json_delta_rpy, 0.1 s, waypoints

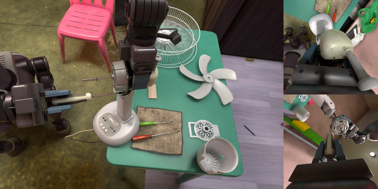R 529 331 1036, 20 98 -5, -81 20 55, 25. L 531 518 1053, 20 -14 -97, 96 -18 22, 74. Camera 788 368 1447, -42 30 -86, 43 90 10

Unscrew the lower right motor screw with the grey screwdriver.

{"right": {"position": {"x": -2.3, "y": 3.9, "z": 3.5}, "rotation": {"roll": -7.0, "pitch": -30.4, "yaw": 3.4}, "grip": 0.00}, "left": {"position": {"x": -0.7, "y": -5.6, "z": 2.2}, "rotation": {"roll": -0.8, "pitch": 0.3, "yaw": -0.4}, "grip": 0.69}}
